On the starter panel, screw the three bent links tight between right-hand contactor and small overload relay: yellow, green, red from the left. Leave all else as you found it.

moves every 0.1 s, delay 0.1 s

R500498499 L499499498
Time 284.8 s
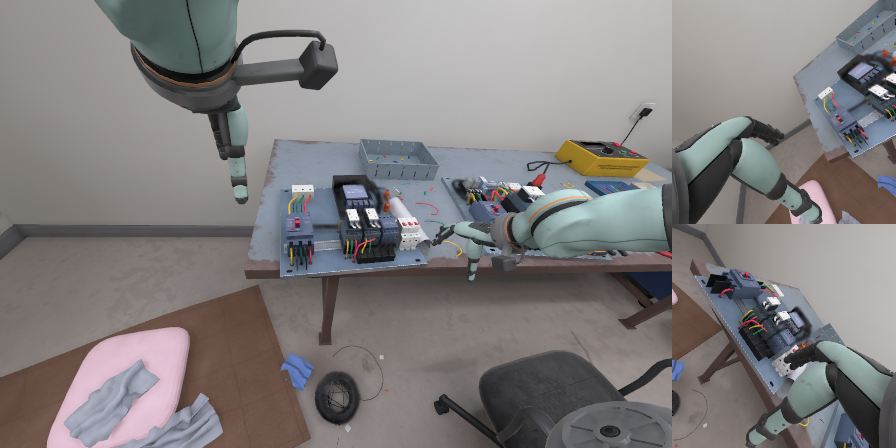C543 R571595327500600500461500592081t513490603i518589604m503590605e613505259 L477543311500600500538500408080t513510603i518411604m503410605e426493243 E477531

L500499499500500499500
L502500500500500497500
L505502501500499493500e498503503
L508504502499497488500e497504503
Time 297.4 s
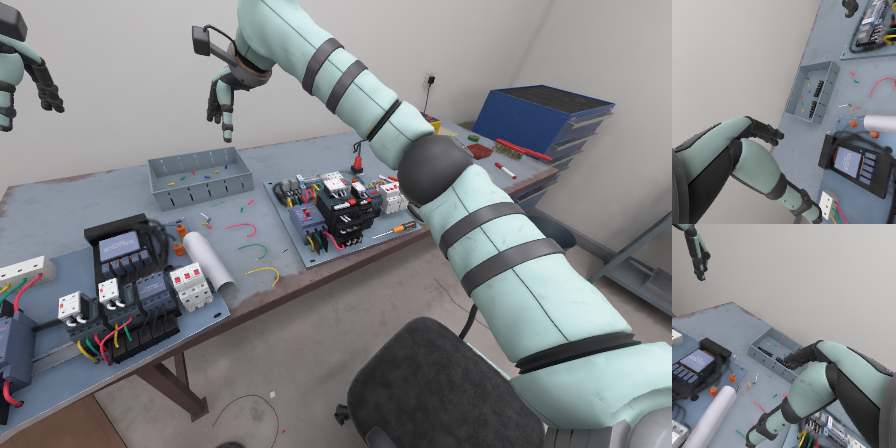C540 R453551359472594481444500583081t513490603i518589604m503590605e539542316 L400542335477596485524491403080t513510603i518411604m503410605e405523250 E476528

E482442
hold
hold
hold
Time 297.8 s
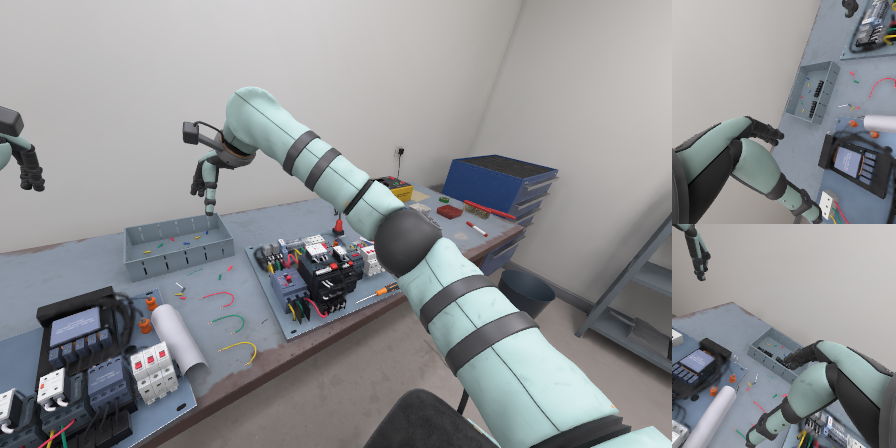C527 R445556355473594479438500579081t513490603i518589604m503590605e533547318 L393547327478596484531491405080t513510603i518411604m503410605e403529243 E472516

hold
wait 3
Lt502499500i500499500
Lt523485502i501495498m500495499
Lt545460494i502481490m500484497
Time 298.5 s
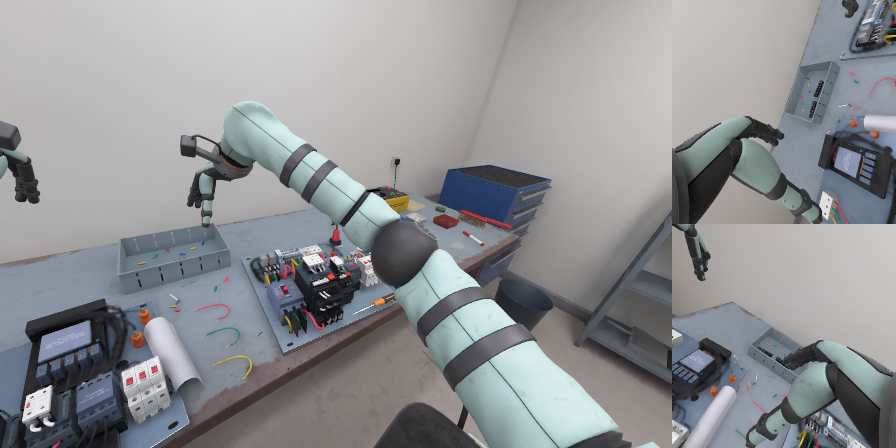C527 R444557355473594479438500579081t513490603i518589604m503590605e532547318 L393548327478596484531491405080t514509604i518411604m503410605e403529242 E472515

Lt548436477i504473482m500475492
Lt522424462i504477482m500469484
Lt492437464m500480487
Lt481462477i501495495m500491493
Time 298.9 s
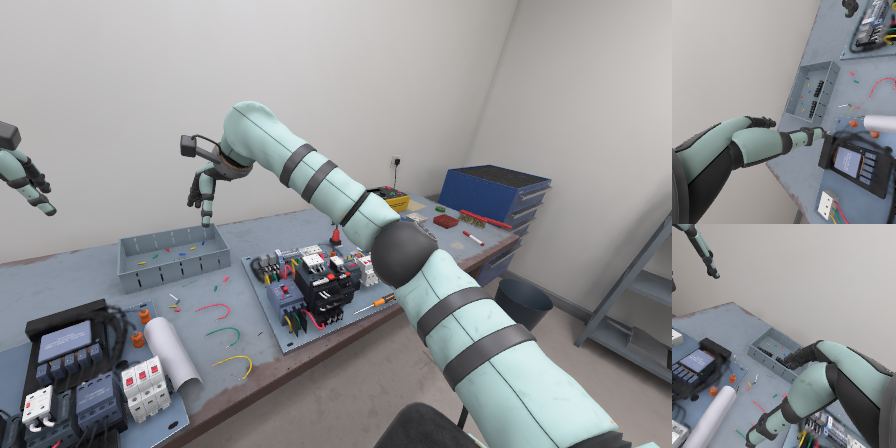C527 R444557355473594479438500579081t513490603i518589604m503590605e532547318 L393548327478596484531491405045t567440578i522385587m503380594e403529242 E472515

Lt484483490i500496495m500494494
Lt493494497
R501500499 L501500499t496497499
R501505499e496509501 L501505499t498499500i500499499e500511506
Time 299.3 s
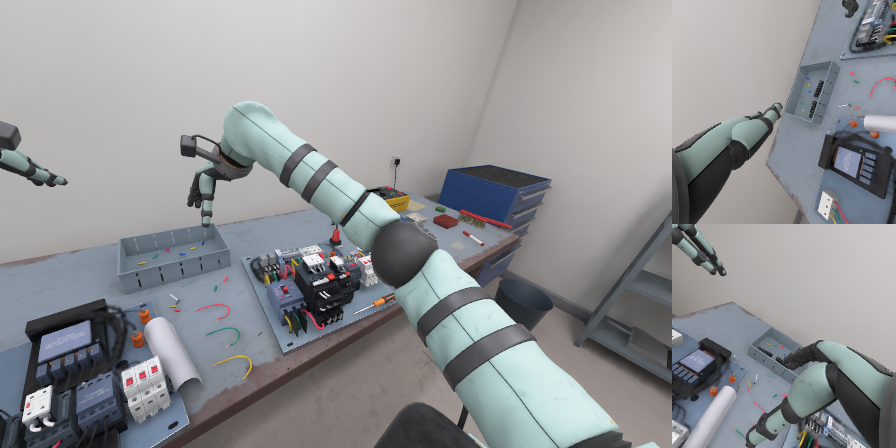C527 R444557355473594479438500579081t513490603i518589604m503590605e533548318 L393548327478596484531491405025t549414563i522380582m503372587e403529242 E472515

R500513500e495519505 L500513500e497521508
R500520501499500500500e495527508 L500521501499500500500e494528509
R500525502e497530510 L500525501e492531509
R500523500e499528510 L500523501e491529507
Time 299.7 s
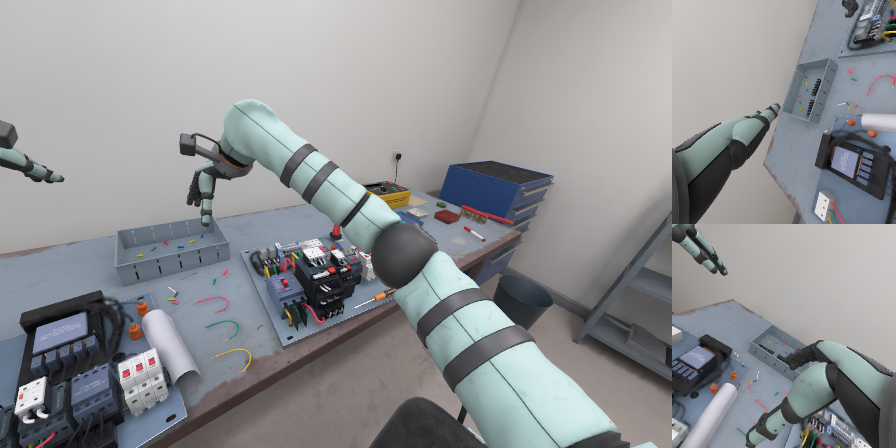C528 R446558352473594478438501579081t513490603i518589604m503590605e534551318 L395549324478596483531490405025t547413563i522379581m503371586e402533241 E472515

R501520498500500500500e498526510 L501520499500500499500e492527507
R501517498e497525510 L501517497e493525507
R501519498e497527510 L501519498e493527507
R501518499e497525510 L501518499e494525508
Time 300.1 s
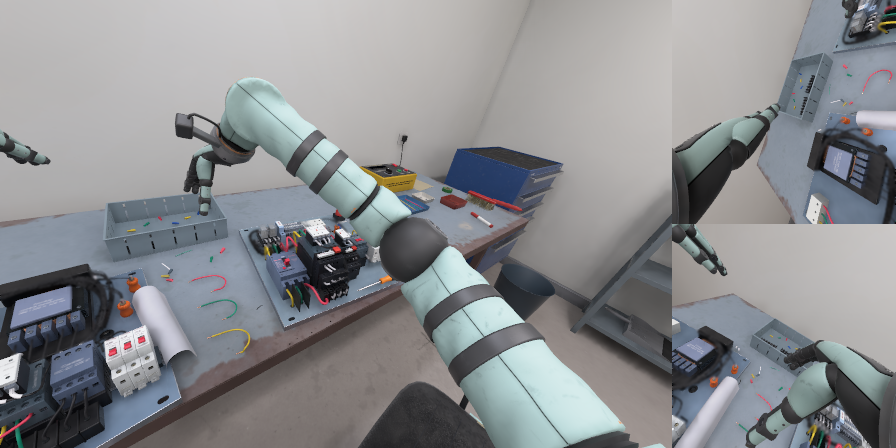C531 R450555346473594478439501579081t513490603i518589604m503590605e539550315 L398546318479596483530490405025t547413563i522379581m503371586e401532237 E472515

R501517500e498523510 L501516500e495524508
R501518499e498525510 L501518499e494526508
R501517498e497524510 L501517498e494524507
R501515498e497523510 L501516498e494523507
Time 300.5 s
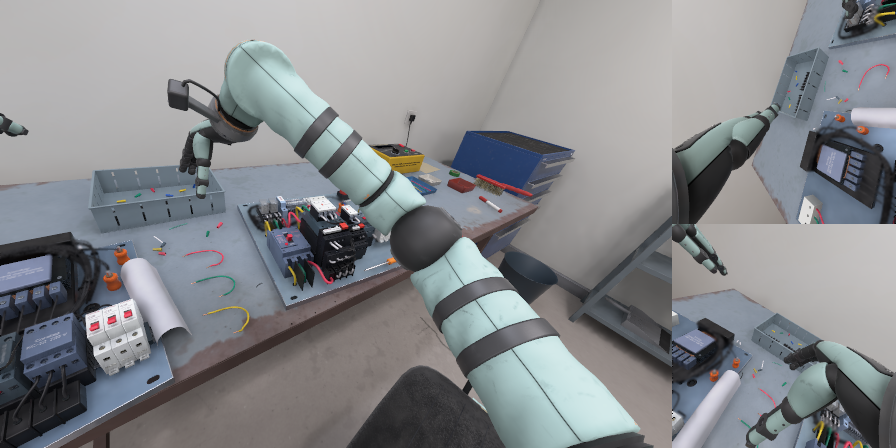C534 R455551339473594478440501580081t513490603i518589604m503590605e543547312 L402542312479596483529490405025t547413563i522379581m503371586e401529232 E472515

R501516498e497523510 L501516498e495524508
R502516499e498522510 L501516498e495523508
R502514499e498521510 L501514498e495521507
R501515497e498522510 L502514498e495522507
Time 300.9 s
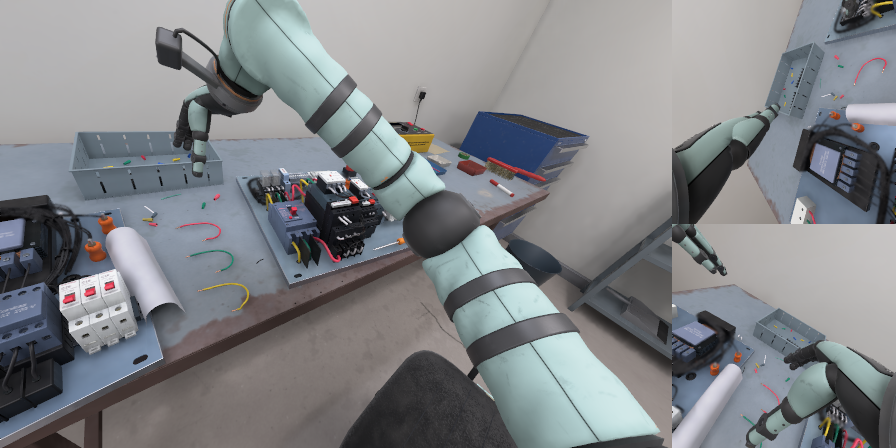C537 R459545332473594479441501581081t513490603i518589604m503590605e548543309 L407536306478596483528490404025t547413563i522379581m503371586e401524227 E472515

R501513497e499520510 L502514497500500501500e495521506
R502508497e498517510 L502509496e496519506
R502502496501500500500e498511507 L502502496501500500500e499513506
R502496497e500503502 L502495496501500500500
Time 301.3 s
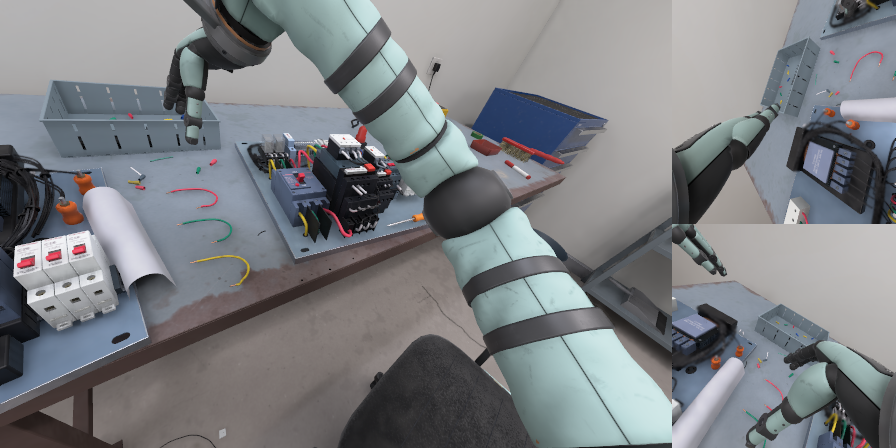C541 R465535324472594479442501582081t513490603i518589604m503590605e553533304 L412526298477596484526490404025t547413563i522379581m503371586e402515222 E472515

R502494496
hold
hold
hold
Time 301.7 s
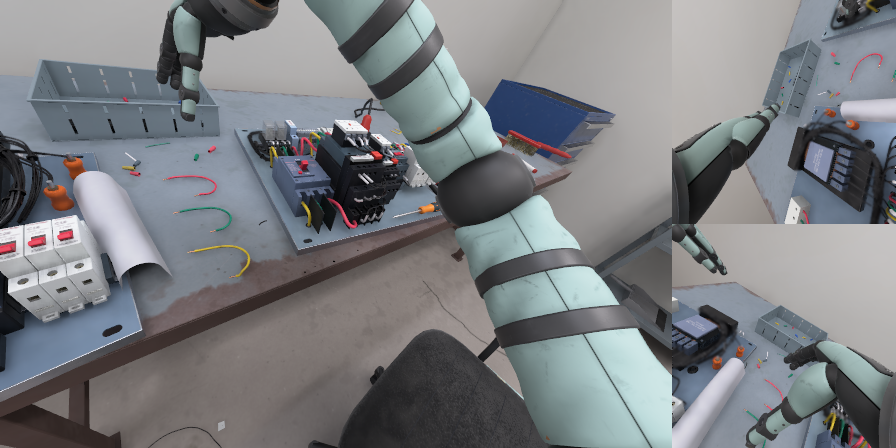C541 R465532322472594480442500582081t513490603i518589604m503590605e553531304 L412523297477596485526491404025t547413563i522379581m503371586e402514221 E472515

hold
Ri499500500m500492500
Ri497500500m500471494
Ri496500500m501453476
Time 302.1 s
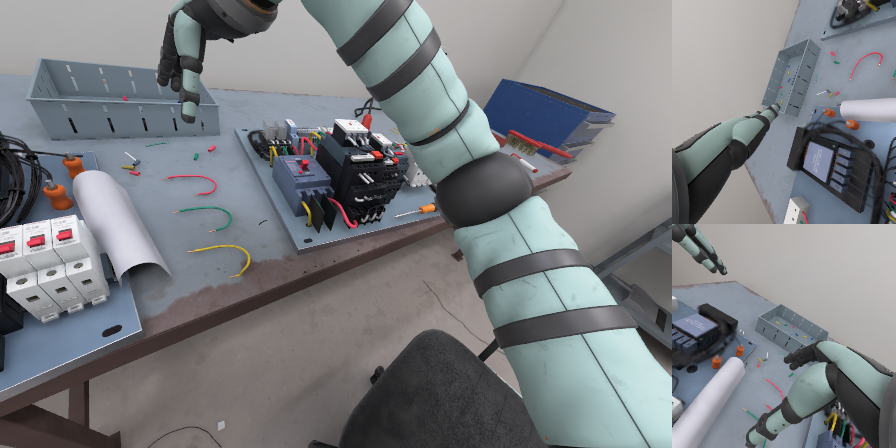C541 R465532322472594480442500582081t513490603i517589604m503585605e554531303 L412523297477596485526491404025t547413563i522379581m503371586e403513221 E472515

Ri496500500m502458464
Rm502476467
hold
Rm500498493
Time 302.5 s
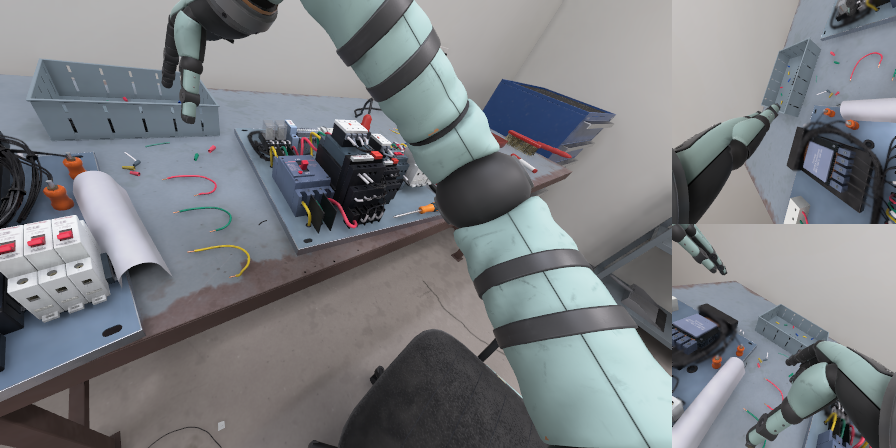C541 R465533323472594480442500582061t513490603i513588604m505537569e554531303 L412524297477596485526491404025t547413563i522379581m503371586e403513221 E472515

Rm500500495
R499504503t500503501i500496501
R493522515499502499500t500508501i500491498
R488538525498504497500t500511497i500488492
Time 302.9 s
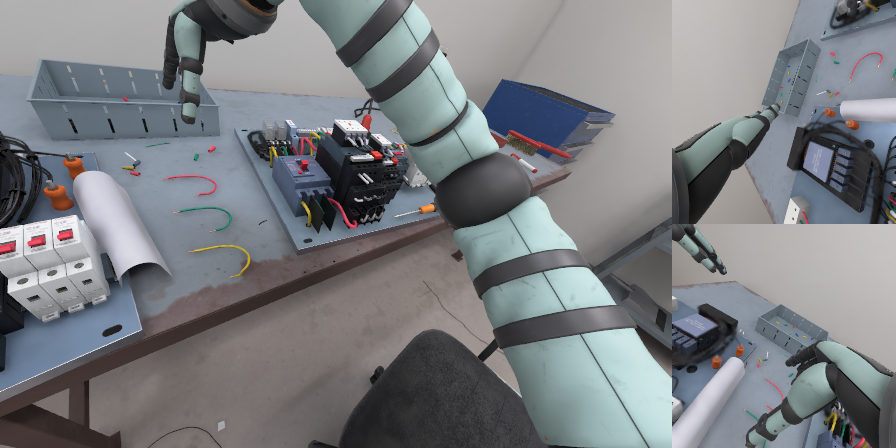C541 R465535324472594480443501582057t513491604i513584605m505537563e552534304 L412524297477596485526491404025t547413563i522379581m503371586e402514221 E472515

R487545530498505496500t500511492i500490489
R487545530498505496500t500511488i500491488
R487544529499505496500t500510489i500490493
R487544529499505496500t501512493i501490496
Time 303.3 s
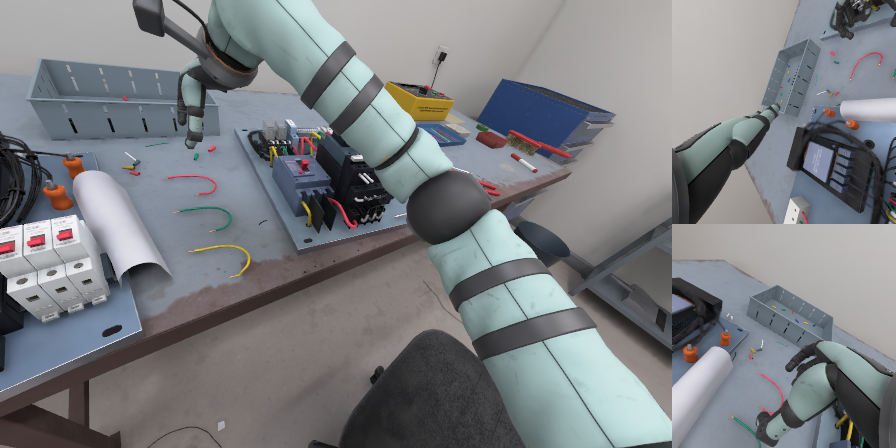C541 R459554337477595478448507585035t513506596i513569594m505537563e544542302 L412524297477596485526491404025t547413563i522379581m503371586e403513221 E472515

R487545529499506497500t501511497i501491499
R488540525499505497500t501509499i502489500
R494522514t501510499i501490500
Ri501495500
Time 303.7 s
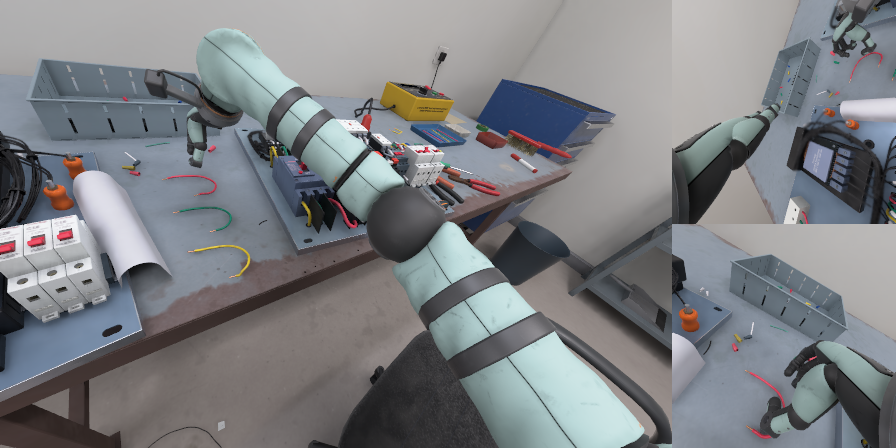C541 R453572349480595476455513588016t514518591i515557592m505537563e534546299 L412524297477596485526491404025t547413563i522379581m503371586e403513221 E472515

Ri500497500
hold
Rt500503498i502490496m500500499
Rt500498500i500499500m500499500
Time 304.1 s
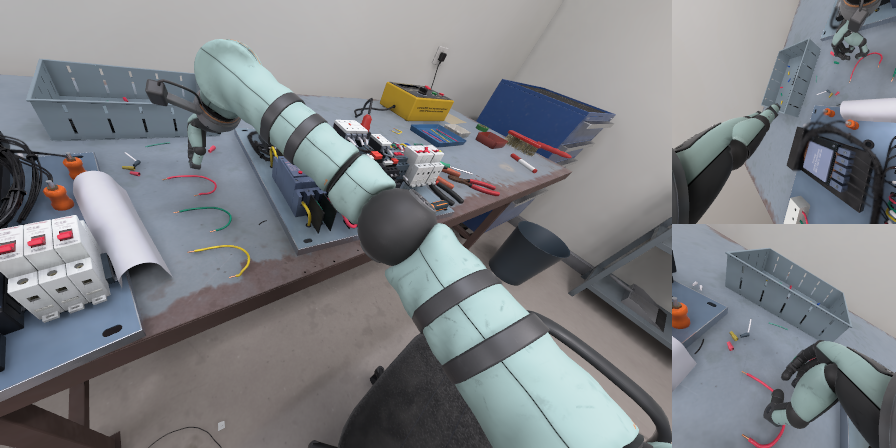C541 R453572349480595477455512589008t515525590i515552592m505537562e534546299 L412524297477596485526491404025t547413563i522379581m503371586e402514221 E472515

R501503499500501500500t500502500m500500501
R500511501500502500500t500506498i500496498m500500499
R499517502500503500500t500500501i499502501m500501500
R499517502t500500501i500502501
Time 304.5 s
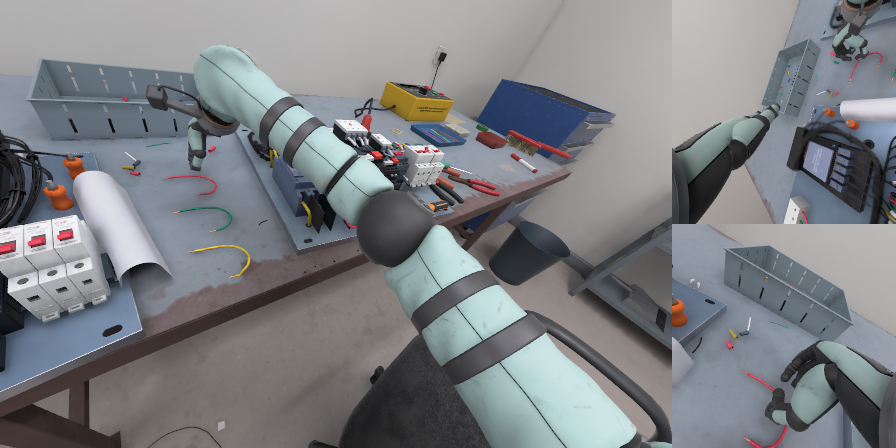C541 R453576350480595478457512589002t515528589i516548590m505537562e533548299 L412524297477596485526491404025t547413563i522379581m503371586e403514221 E472515

R500514500500502500500m500500501
R501510499
R502505498
R502501498
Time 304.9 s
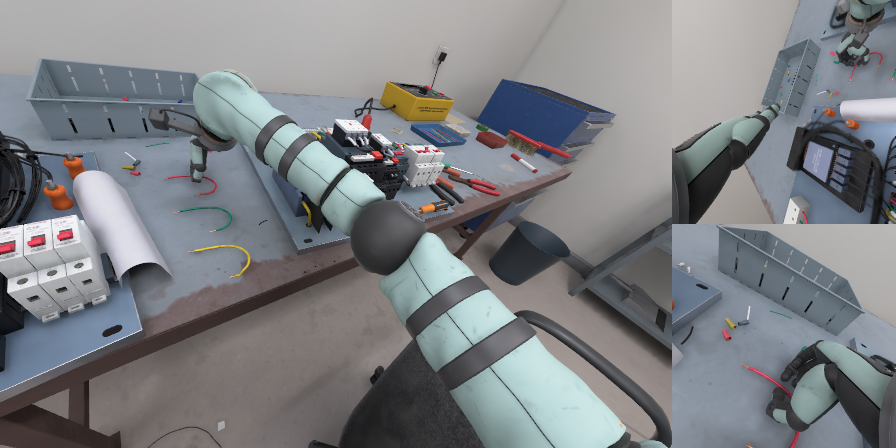C541 R452582351479595478459512590005t515527591i515551591m505537563e533550299 L412524297477596485526491404025t547413563i522379581m503371586e403513221 E472515

hold
Ri499501501 L501499500
hold
Rt500506500i500496501
Rt500505500
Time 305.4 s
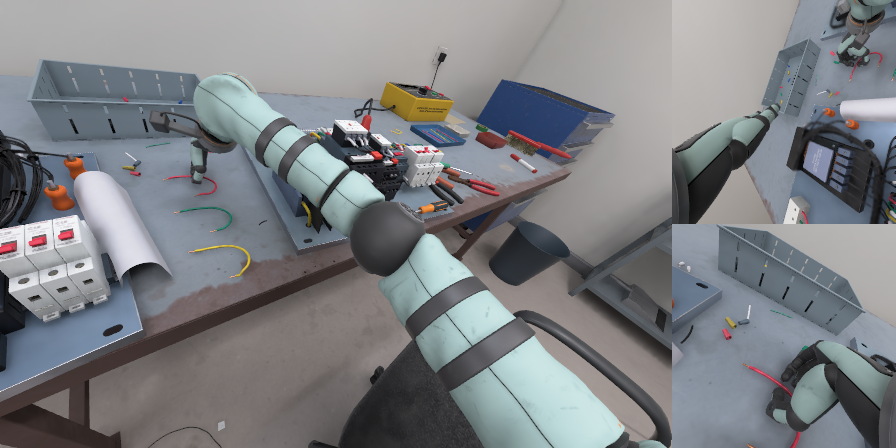C541 R452582351479595478459512590003t515528591i515550591m505537563e533551299 L412524297477596485526491404025t547413563i522379581m503371586e403514221 E472515

Rt500505500i500496501
Rt500503500i500496501
Rt500503500i500496501
Rt500499500i500501501
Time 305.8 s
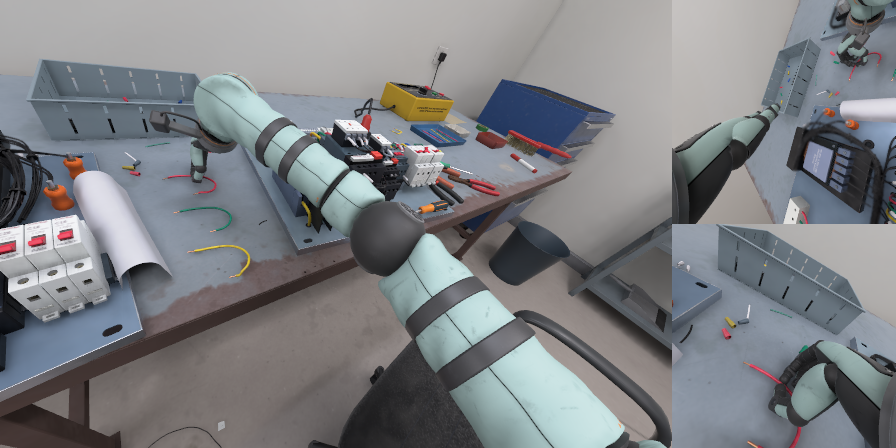C541 R452582351479595478459512590000t515532591i516545591m505537562e533551299 L412524297477596485526491404025t547413563i522379581m503371586e403514221 E472515

Rt501504497i501496498m500500499
Rt500502497i500498498m500500498
R502496498t500504498i500497499
R503488497m500500498
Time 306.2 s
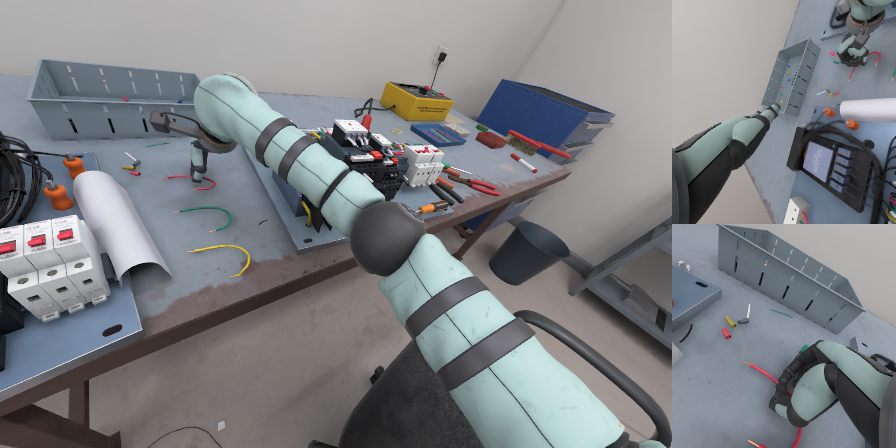C541 R452582351480595478459512590000t515533589i516544591m505537561e533551299 L412524297477596485526491404025t547413563i522379581m503371586e403514221 E472515

R505476496i501497499
R509467493t501505498i501496498m500500498
R511463491i501495497m500500498
R511462492t501506497i501494497m500500497
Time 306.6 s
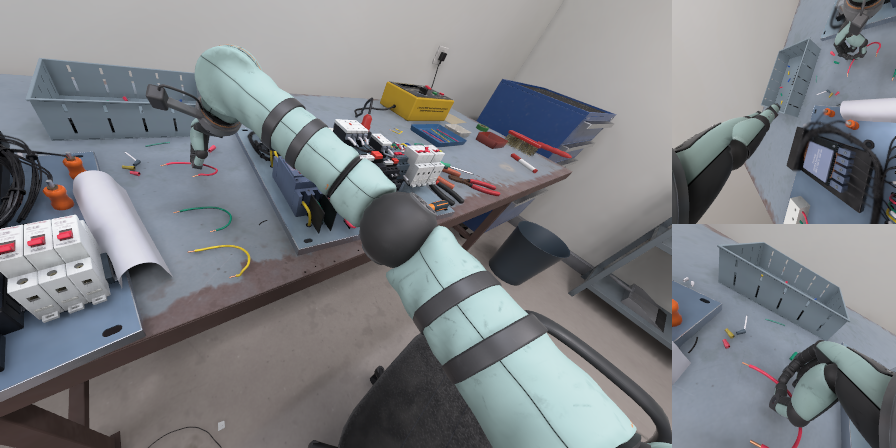C541 R455570349479595478459512590000t515533590i516544591m505537559e536546300 L412524297477596485526491404025t547413563i522379581m503371586e403513221 E472515

R511462492t501507497i501493496
R511462492m500500498
R509471493t501508496i501492495m500500498e504484499
R505485495e501491499
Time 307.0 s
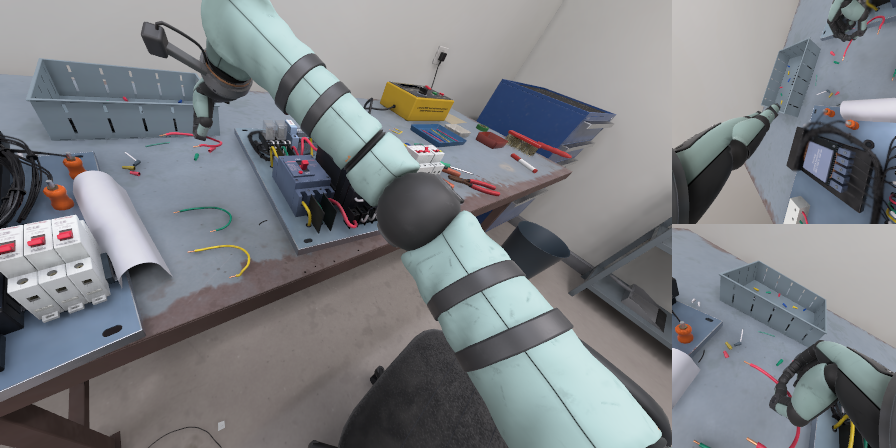C541 R459555346479595478459512590000t515533590i516544591m505537556e539538301 L412524297477596485526491404025t547413563i522379581m503371586e403513221 E472515

Rt501509495i502491494m500501498
hold
hold
B499501495
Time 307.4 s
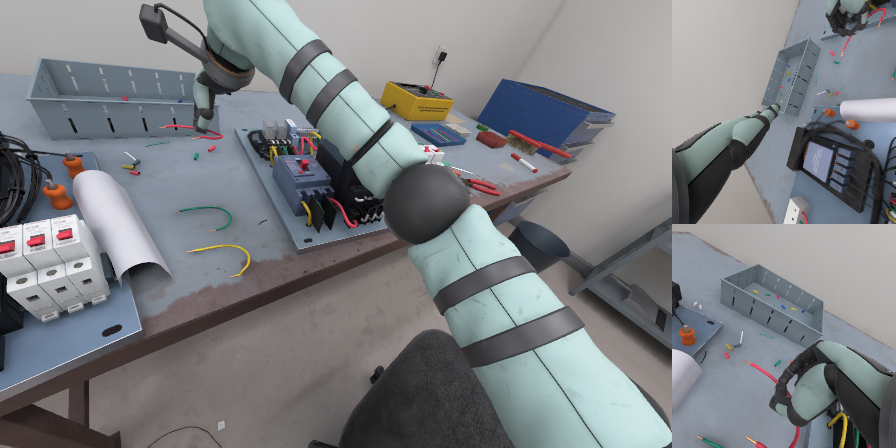C541 R459554346479595478459512590000t515533590i516544591m505538554e539537301 L412524297477596485526491404025t547413563i522379581m503371586e403513221 E472515

Rt501510495m500500499 B496504481
B492508466
B490509460
B491507466
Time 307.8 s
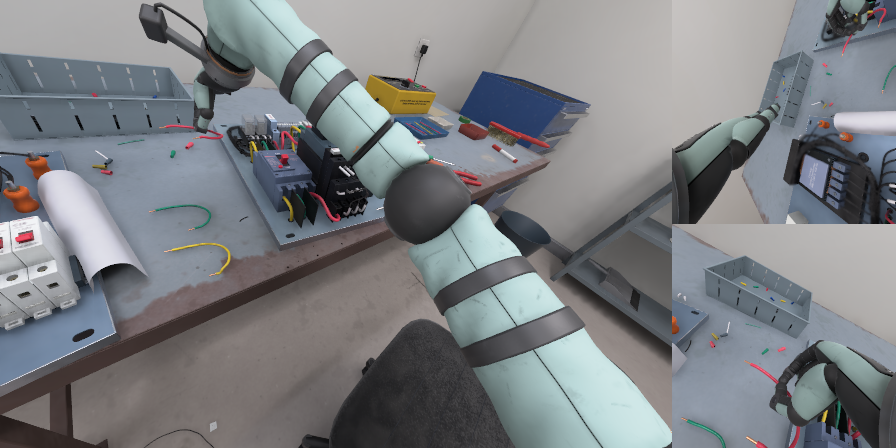C541 R459554346479595478459512590000t515534590i516544592m505538553e539537300 L413523297477596485526491404025t547413563i522379581m503371586e403513221 E472515

B495504482
hold
hold
hold
